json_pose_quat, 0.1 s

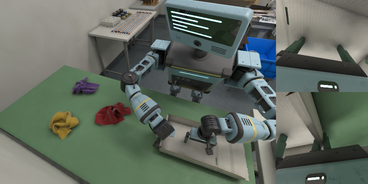R 483 -72 32, -45 -3 -89, 6 -100 0, 9. L 488 116 15, 0 0 -100, 7 -100 0, 110. Base. Camera 855 -37 751, -61 -31 -73, -40 91 -5
{"right": {"position": [0.483, -0.072, 0.032], "rotation": [0.007, 0.972, 0.027, -0.234], "gripper": 0.009}, "left": {"position": [0.488, 0.116, 0.015], "rotation": [0.000, -0.999, -0.037, 0.000], "gripper": 0.110}, "base": [0.000, 0.000, 0.000]}

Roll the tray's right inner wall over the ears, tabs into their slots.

{"right": {"position": [0.482, -0.072, 0.025], "rotation": [0.010, 0.956, 0.026, -0.292], "gripper": 0.008}, "left": {"position": [0.488, 0.117, 0.005], "rotation": [0.005, -0.999, -0.037, 0.003]}}
